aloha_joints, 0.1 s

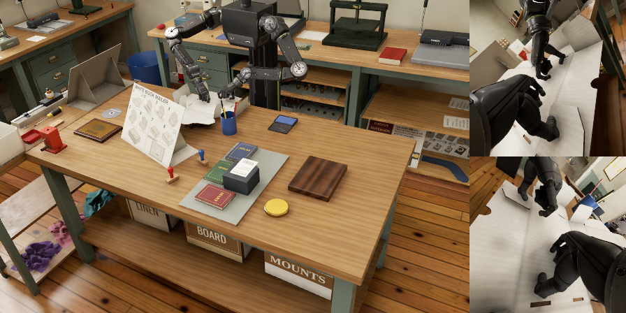R joints 76 34 -107 99 72 -31 1, 465 -22 1, 0 0 -100, 34 94 0, 28, tips 13 11 90, 13 67 91, 5 36 62, -8 34 55, -18 33 50. L joints 19 49 -55 127 16 -48 34, 406 84 13, 19 -14 -97, -76 60 -24, 27, tips 11 -13 90, 13 -68 91, 5 -36 63, -8 -33 55, -18 -33 50. Torso joints 770. Base. Camera 2040 1519 1155, -62 -53 -58, -61 79 -7
[0.325, 0.857, -0.967, 2.221, 0.284, -0.836, 0.592, 0.33, 0.011, -0.013, 0.090, 0.013, -0.068, 0.091, 0.005, -0.036, 0.063, -0.008, -0.033, 0.055, -0.018, -0.033, 0.050, 1.321, 0.598, -1.870, 1.735, 1.265, -0.537, 0.016, 0.35, 0.013, 0.011, 0.090, 0.013, 0.067, 0.091, 0.005, 0.036, 0.062, -0.008, 0.034, 0.055, -0.018, 0.033, 0.050, 0.770, 0.000, 0.000, 0.000]

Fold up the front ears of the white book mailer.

[0.377, 0.922, -0.957, 2.271, 0.394, -0.847, 0.563, 0.35, 0.014, -0.011, 0.090, 0.013, -0.068, 0.092, 0.005, -0.036, 0.063, -0.008, -0.033, 0.056, -0.018, -0.033, 0.050, 1.314, 0.595, -1.873, 1.727, 1.269, -0.531, 0.006, 0.35, 0.012, 0.011, 0.091, 0.013, 0.067, 0.093, 0.005, 0.036, 0.062, -0.008, 0.034, 0.055, -0.018, 0.033, 0.050, 0.769, 0.000, 0.000, 0.000]
